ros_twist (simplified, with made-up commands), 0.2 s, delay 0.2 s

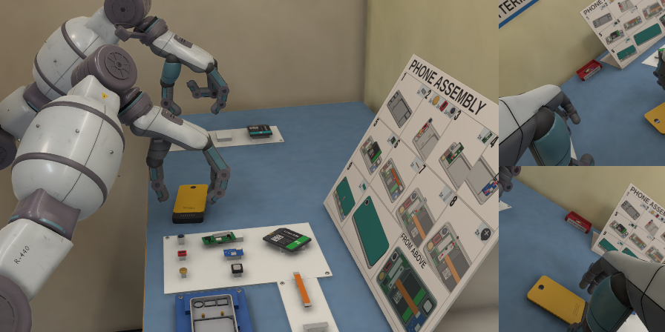R 606 135 45, 0 0 -100, 100 -9 0, 67, tips 21 14 153, 30 102 154, 6 102 155. L 632 371 117, 3 0 -100, -99 11 -3, 38, tips 22 -18 144, 23 -98 145, 9 -54 93. Base. Camera 634 -887 527, 8 91 -40, 99 -10 -4

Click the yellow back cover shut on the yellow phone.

right_twist: {linear: {x: -0.034, y: -0.039, z: 0.118}, angular: {x: 0.00, y: 0.00, z: 0.00}}
right_gripper: {position: 0.085}
right_thumb: {thumb_x: 0.000, thumb_y: -0.033, thumb_z: 0.000}
right_index: {index_x: 0.000, index_y: 0.034, index_z: 0.000}
right_middle: {middle_x: 0.000, middle_y: 0.030, middle_z: 0.000}
left_twist: {linear: {x: 0.000, y: 0.000, z: 0.000}, angular: {x: 0.00, y: 0.00, z: 0.00}}
left_gripper: {position: 0.038}
left_thumb: {thumb_x: 0.000, thumb_y: 0.000, thumb_z: 0.000}
left_index: {index_x: 0.000, index_y: 0.000, index_z: 0.000}
left_middle: {middle_x: 0.000, middle_y: 0.000, middle_z: 0.000}
cmd_vel: {linear: {x: 0.000, y: 0.000}, angular: {z: 0.00}}
